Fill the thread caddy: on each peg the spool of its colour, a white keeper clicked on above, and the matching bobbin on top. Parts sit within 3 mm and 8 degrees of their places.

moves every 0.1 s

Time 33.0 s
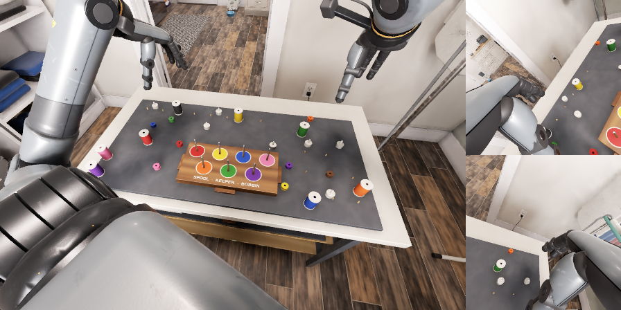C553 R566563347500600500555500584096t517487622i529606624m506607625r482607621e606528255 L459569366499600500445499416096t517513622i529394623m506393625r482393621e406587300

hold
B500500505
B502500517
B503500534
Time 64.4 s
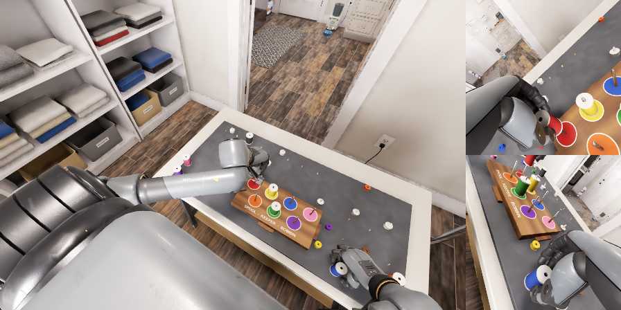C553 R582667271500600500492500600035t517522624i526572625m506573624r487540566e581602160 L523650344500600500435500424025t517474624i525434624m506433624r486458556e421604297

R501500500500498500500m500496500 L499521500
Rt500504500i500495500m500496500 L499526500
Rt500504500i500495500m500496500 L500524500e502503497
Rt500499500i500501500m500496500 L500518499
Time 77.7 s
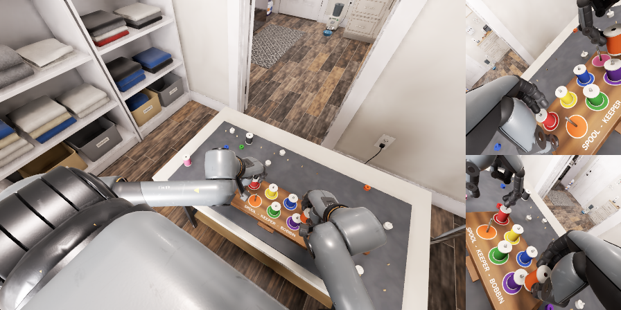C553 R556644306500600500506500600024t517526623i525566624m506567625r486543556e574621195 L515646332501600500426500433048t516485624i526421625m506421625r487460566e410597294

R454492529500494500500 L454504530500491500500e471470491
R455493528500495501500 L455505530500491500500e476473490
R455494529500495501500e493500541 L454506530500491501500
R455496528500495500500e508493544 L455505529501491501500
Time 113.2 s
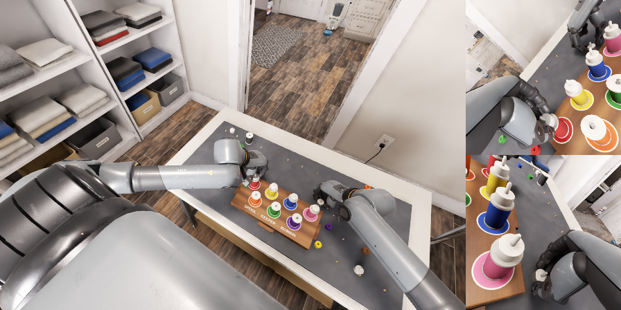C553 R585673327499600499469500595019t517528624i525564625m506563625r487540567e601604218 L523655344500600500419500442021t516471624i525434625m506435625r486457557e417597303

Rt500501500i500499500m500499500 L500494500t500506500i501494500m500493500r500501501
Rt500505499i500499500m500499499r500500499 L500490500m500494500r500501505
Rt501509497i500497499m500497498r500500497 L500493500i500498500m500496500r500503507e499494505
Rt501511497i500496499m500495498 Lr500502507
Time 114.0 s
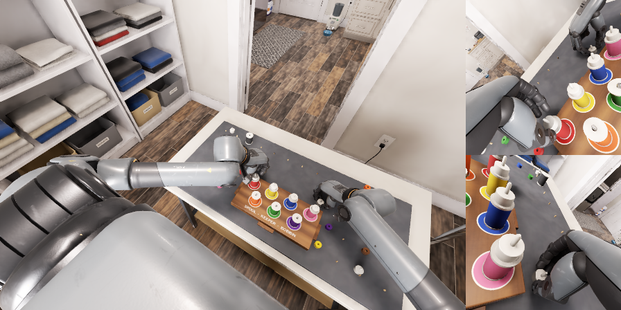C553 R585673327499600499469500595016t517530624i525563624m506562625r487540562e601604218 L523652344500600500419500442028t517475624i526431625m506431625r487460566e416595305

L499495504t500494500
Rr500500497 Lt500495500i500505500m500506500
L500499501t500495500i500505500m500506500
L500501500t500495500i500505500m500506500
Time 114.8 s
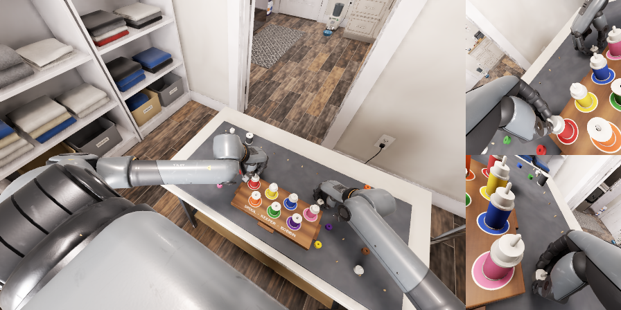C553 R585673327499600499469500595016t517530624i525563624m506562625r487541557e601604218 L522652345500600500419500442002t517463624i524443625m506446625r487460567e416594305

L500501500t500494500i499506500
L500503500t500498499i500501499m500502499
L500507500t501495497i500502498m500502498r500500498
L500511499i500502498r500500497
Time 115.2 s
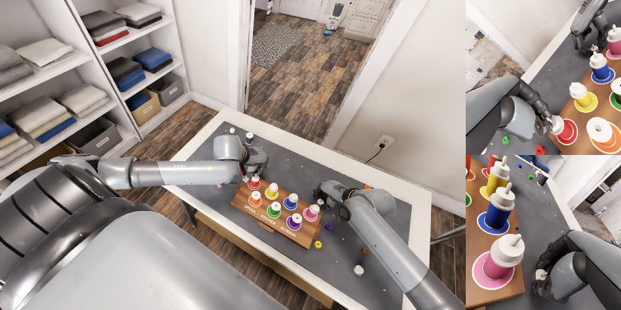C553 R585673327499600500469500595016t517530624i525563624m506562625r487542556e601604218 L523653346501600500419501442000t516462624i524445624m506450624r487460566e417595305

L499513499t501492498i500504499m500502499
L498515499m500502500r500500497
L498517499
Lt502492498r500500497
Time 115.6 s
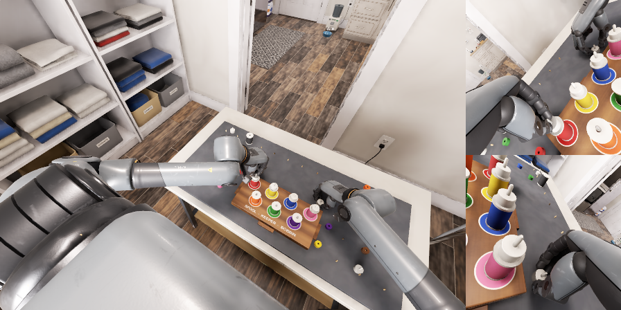C552 R585673328500600500469500595016t517530624i525563624m506562625r487542556e602604219 L524653347502600502419503442000t515463624i524447624m506451624r487460562e417595306

L498515499
L498510499
L498504499r500499499
L498499499
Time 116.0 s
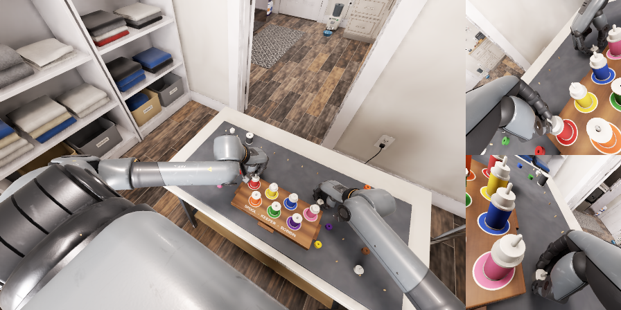C553 R585673327499600500469500595016t517530624i525563624m506562624r487542556e601604219 L523653346501600500419501442000t515462624i524446624m506451624r487460560e417595305

L499495499
L499495500t502493498i500504499
R500500500
Lt501495498
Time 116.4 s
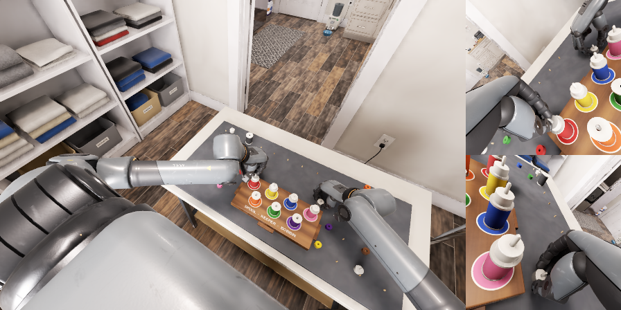C553 R585673327499600499469500595016t517530624i525563624m506562624r487542556e601604218 L522652345500600500419500442000t516461624i524445625m506451624r487459560e416594305

Li500505498
R500498500 L500497500t501496499i500504499
R500490500 L499490503500497500500t500498500i500501500m500501500
R500480500 L498485509500493500500t500501500i500499500m500499500
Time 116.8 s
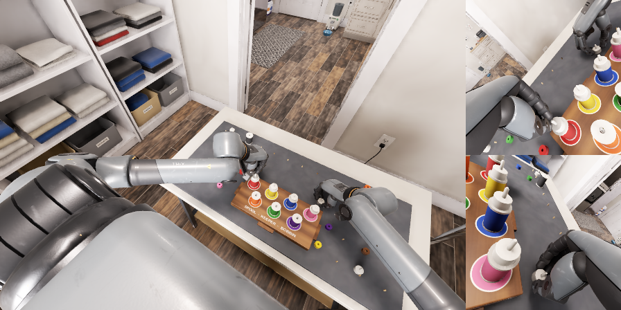C553 R585670327499600500469500595016t517530624i525563624m506562624r487542556e602604218 L522649346500600500420500439000t516461624i524447625m506450624r487459560e416594305

R498469500500501499500 L495491519500488500500t500503500i500496500m500496500r500500501
R494461499 L493498528500484500500t501508500i501491500m500489500r500501504
R483461497500502500500 L492503531500483501500t501512500i501487500m500484500r500501505
R471465494 L493505530500482501500t501516500i502484500m500481501r500500505
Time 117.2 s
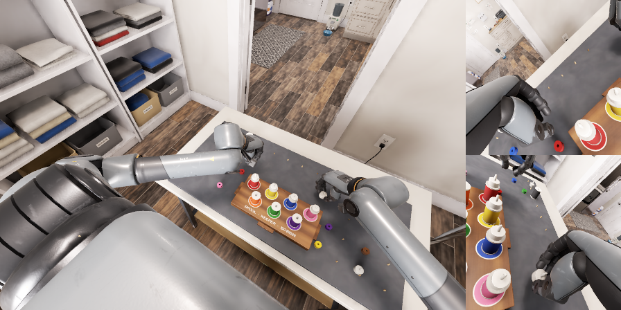C553 R580655326500600500471500596016t517530624i525563624m506562624r487542556e604602216 L519648358500600500437500423016t517470624i525436625m506438624r487460564e418596306

R462471491500503500500 L494506528500482500500t500513500i501487500m500485501r500500503
R458476489500503500500 L494507526501482500500
R454482489500503500500 L493507526501482500500r500500501
R453487489500503500500 L494507526501482500500
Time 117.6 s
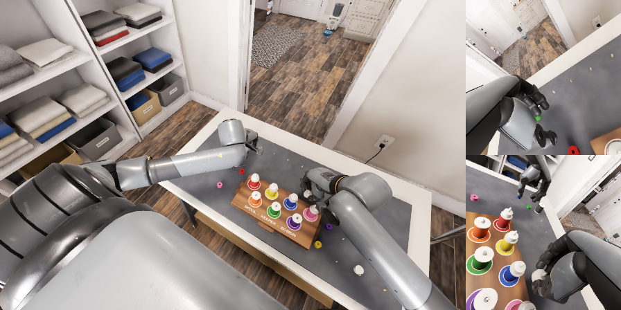C553 R561645322500600500476500597016t517530624i525563624m506562624r487542556e601605215 L516651370500600500460500408038t517480624i526426625m506426625r487460566e424601306

R452493489 L494508525500482500500
R454499489500502501500t500511497r500501500 L494508525500483500500e516506505
R460507490 L494508525501483501500e517505506
R469513492499502500500 L494508525501482501500e519506505
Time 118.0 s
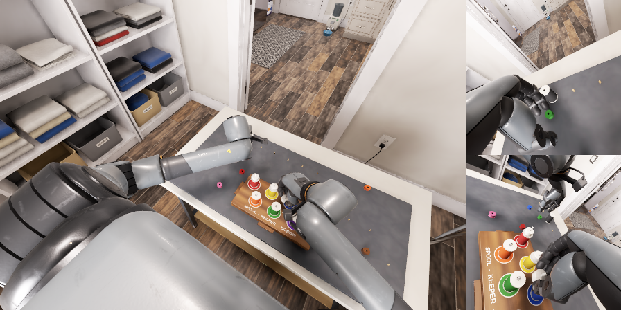C553 R543646317500600500479500598016t517530624i525563624m506562624r486543556e593611215 L514655381500600500486500401038t516480624i526426625m506426625r487460567e432604307

R482516495 L494510526500482500500e521505505
R493515498 L494512527500483500500e522504506
R498509500 L495516526501483500500e523504506
L495519523501484500500
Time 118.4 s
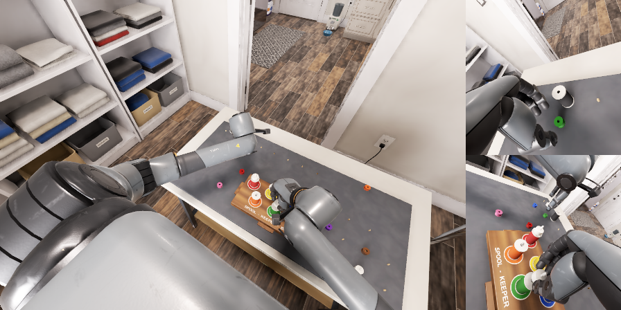C553 R539651316500600499480501598016t516530624i525563624m506562624r486543556e589614215 L511661392500600500512500401038t516480624i526426625m506426625r487460567e442606310

L496519513500489500500
L498516504500494500500
L500510499
hold
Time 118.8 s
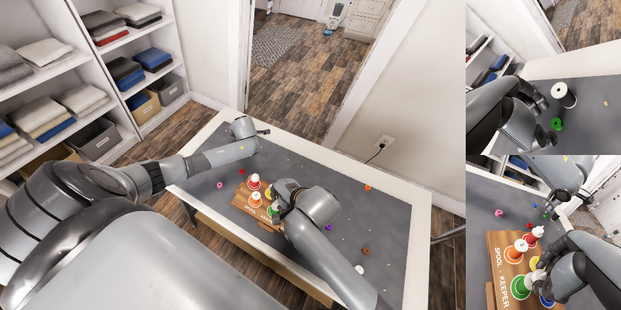C553 R539651316500600499479501598016t516530624i525563624m506562624r486543556e589614215 L510667394500600500520500402038t516480624i526426625m506426625r487460567e447608310

hold
hold
R500503500 L503503501t500496500i500503500m500504500
R500506500 L505506502t500495500i500505500m500505500
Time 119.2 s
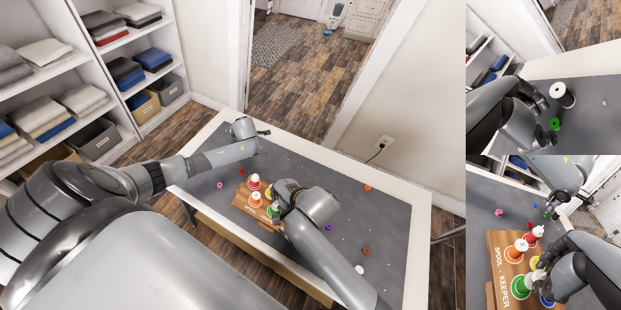C553 R539651316500600499479501598016t516530624i525563624m506562624r486543556e589614215 L511667394500600500520500402037t516480624i526426625m506427625r487460567e448608310

R500506500 L504511502t500498500i500502500m500502500
R500505500 L502513501t501495499i500502500m500502499r500500499
R500507499 L501511500t500499500i500502500r500500501
R500508499 L500507499t500497499m500503499r500500499
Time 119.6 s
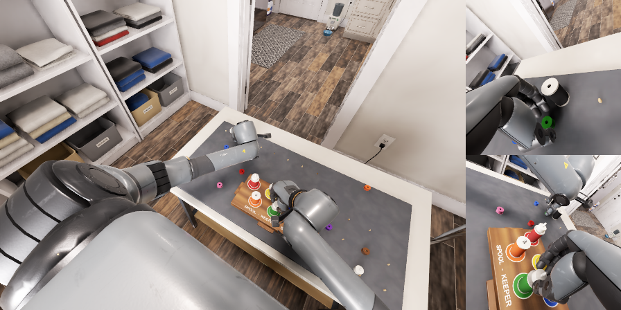C553 R539655316500600499479501598016t516530624i525563624m506562625r486543556e589614214 L512673395500600500520500402028t517475623i526430625m506431624r487460567e450608310

R500505500 Lt500494499i500503499m500504499r500500498
L500501500t500501500i500501500m500500501r500500501
Li500499500m500499501r500500501
hold
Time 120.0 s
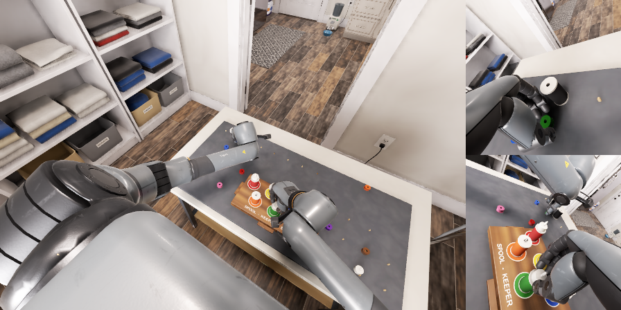C553 R539655316500600499479501598016t516530624i525563624m506562625r486543556e588614214 L512673395500600500520500402027t517475623i526431624m506432625r487460567e451608310

Rt502508498i500496499m500497499 Lt500499501i500502500m500503500
R500500500501502500500t501503500i500499500m500499500 L500500500500501500500t500496500i500504500m500506499
R500500500501503500500t500499500i500501500m500501500 L500500500501503500500t500495500m500506500
R500500499500502500500t499499500i500501500m500501500 Lt500495500i500504500m500505500
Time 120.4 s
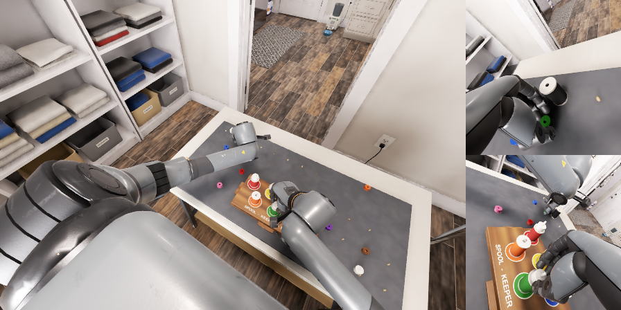C553 R539655316500600500482500598019t517529624i525565625m506563625r486543556e588615214 L512673395500600501518501402019t517471623i525434624m506437625r487460567e450608310

Rt499498500i500502500m500502500 Lt500496500i500504500m500505500
R500500500t500498500i500502500m500502500 Lt500496500i500504500m500505500
R500499500t500495500i501506500m500507500r500499502 Lt500501500i500505500m500500499
R500494500i500505500r500499505 Lt500498499i500501500m500501499
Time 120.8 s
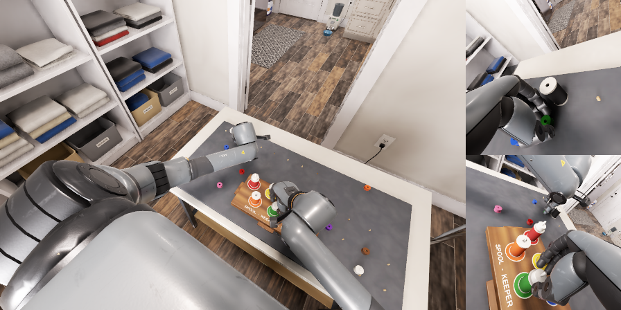C553 R539655316500600500482500598026t516525624i525569625m506568625r486543557e587615214 L512673395500600501518501402016t517471624i525438625m506439625r487460567e450608310

R500490500i500503500r500499505 Lt501493498i500501499m500503498r500500499
R500493500r500499505 Lt501490498i500501499m500504499r500500497
Rt501499500r500499505 Li500502499
Rr500499504 Lt500493498i500503499m500504499r500500497
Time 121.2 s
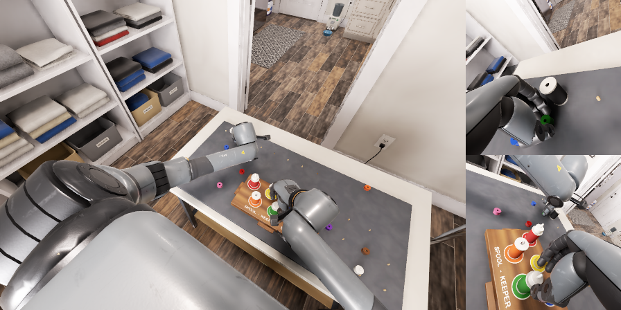C553 R539653316500600500482500598031t517523624i526570625m506571625r487541564e588615214 L512673395500600501518501402014t517468624i525437624m506439625r487460564e450608310

Rr500499503 Li500504499r500500497
R500499500t500504500i500497500m500496500r500499502 Lr500500497
R502497501t500506500i499495500m500494500 Lr500500497
R503496502t500506500i499495500
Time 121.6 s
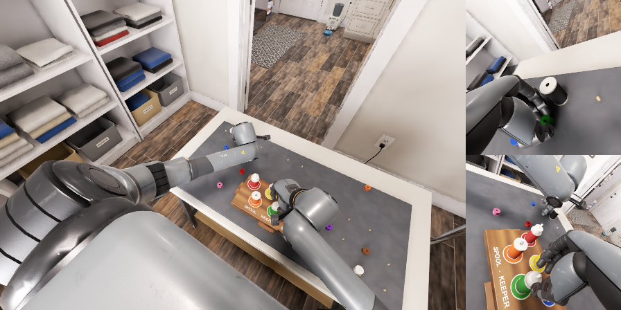C553 R540652316500600500482500598023t517527624i525567625m506567625r487540567e588614214 L512673395500600501518501402014t517469623i525438624m506439625r487460560e450608310

R503498501t500505500i499494500m500494500 Li500503499r500500497
Rt500505500i499494500m500494500
Rt500505500i499494500m500494500
R500501500t500505500i499494500m500494500 Lr500499499
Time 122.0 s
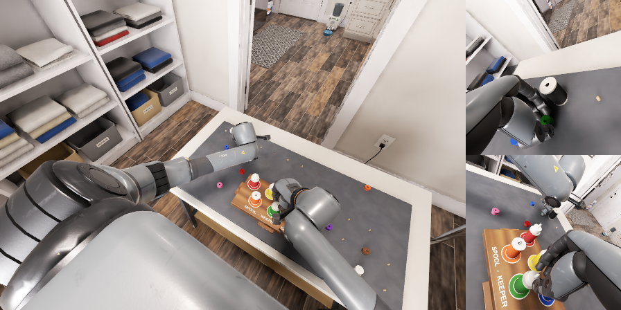C553 R540652316500600500482500598012t517532624i525561625m506561625r487540567e589614214 L512673395500600501518501402014t517469623i525438624m506439625r487460558e450608310

Rt500505500i499494500m500494500
R500501500t500506500i499494500m500494500
Rt500506499i499494499m500494499 Lr500498499
R499501500t500506499
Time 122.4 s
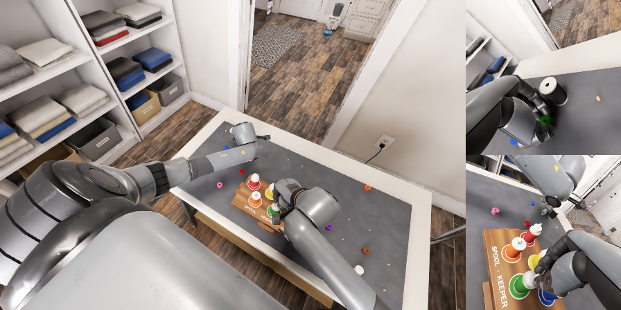C553 R540652317500600500482500598000t517537624i524555625m506553625r487540567e588614214 L512673395500600501518501402014t517469623i525438624m506439625r487458557e450608310

R500504500t500504499m500498499
R500507499t501505498i500496498m500499499r500500497
R500510499e502499499
R500513499t502506498i500495498m500498499r500500497
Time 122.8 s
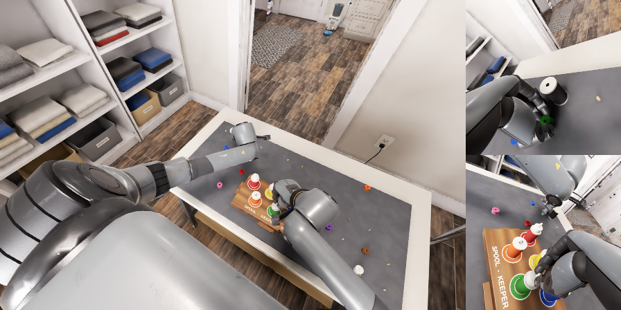C553 R540654317500600501482499598000t516538623i524554624m506551624r487540564e589614215 L512673395500600501518501402014t517469623i525438624m506439625r486457557e450608310

R500516499t502507498i500495499r500500497 L500500500
R500517498
hold
R501516498r500501498
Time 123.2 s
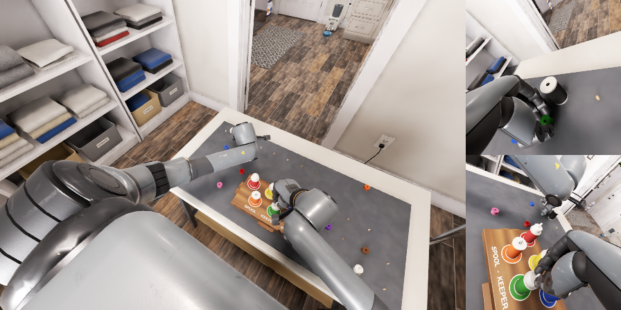C552 R540654318499600502482498598000t515537624i524553625m506550623r487540562e589614215 L512673395500600501518501402014t517469623i525438624m506439625r486457557e450609311

R501510498
R501504498
R500499498
R500496498r500501499
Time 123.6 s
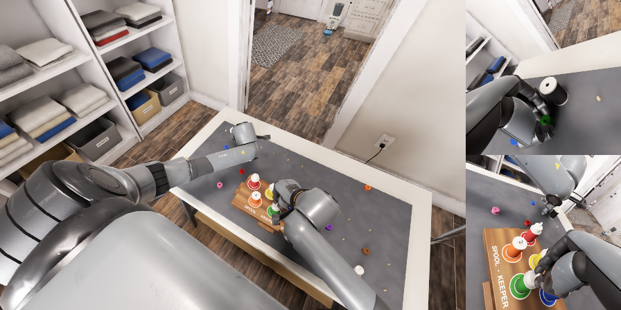C553 R540653316500600500482500598000t516539623i524554625m506550623r487541560e589614214 L512673395500600501518501402014t517469623i525438624m506439625r486457557e450608310

R500495499t501506499
Rt501505499
hold
R500498499
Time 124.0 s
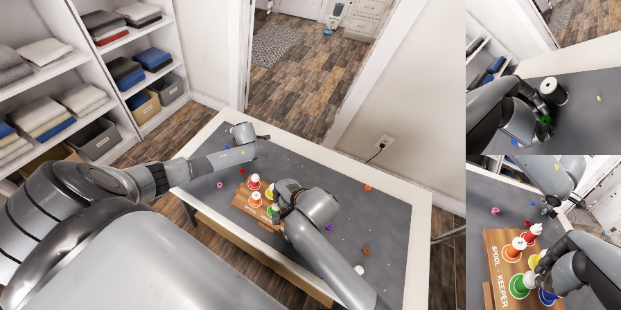C553 R540652316500600500482500598000t516539624i524555625m506550623r487542559e589614214 L512673395500600501518501402014t517469623i525438624m506439625r486457557e450608310

R500497499t501503499i500495498 L501498499t502493498m500505498
R502489498500499500500t500501500i500498500 L501489499
R506480495500497500500t500499500i500501500m500501500 L501478497500502500500
R518482486500494500500t500498500i500503500m500502500 L503470488500506500500
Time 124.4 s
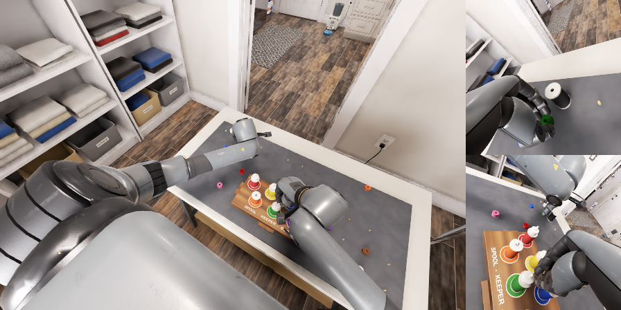C553 R542648315500600500480500598000t516539624i524554625m506550624r487542559e591613214 L512668394501600501517501401014t518469623i525438624m506440625r486457557e448608310

R531489477500491500500t500493500i501508500m500509501r500499503 L507467476499510501500e478496498
R538498471500489500500t501488500i501512500m500514501r500499505 L511470465499514501500e476496495
R541504468500488500500t501484500i501515500m500518501r500499505 L514476457500516500500t500492498i500504499e477498491
R542508468500487500500t501484500i501515499m500517500r500499504 L516482453500517500500t500491498m500505498e479500490
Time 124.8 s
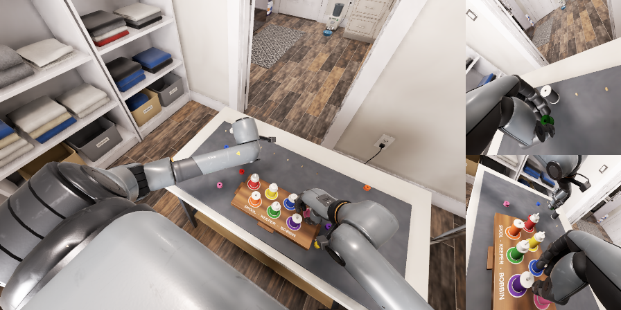C553 R559646302500600500463500593025t517526624i525568625m506567624r487541564e603604201 L517655378500600501494501400013t518469623i525438624m506440625r486457557e438607308

R541510468499486500500t500490500 L516485453499518500500t500490498i500505499
R540512470499486500500m500506500r500500502 L515487454499518500500
R541513470500487500500 L515489455499518500500
R541515469500487501500 L515490454499519500500
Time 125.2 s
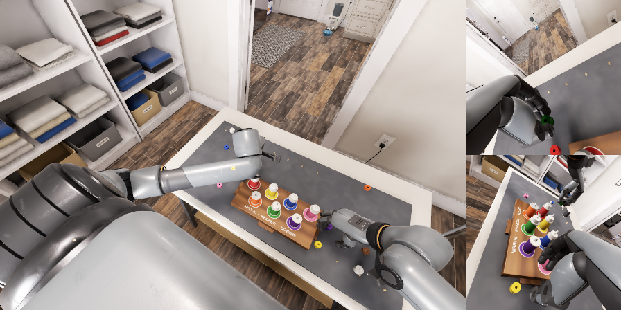C553 R577651289500600501445500583040t517519624i526575624m506575624r487540566e614587187 L524649358500600500467500405013t517469624i525438624m506440625r486457557e431607303

R541516469499486501500 L515491454500519500500
R540517470499487500500 L516491454500518500500e492497498
R538517472500488500500 L516492453499517500500t500492498i500503499e495497499
R534518474500489500500 L516493451499518500500t500491498i500504499
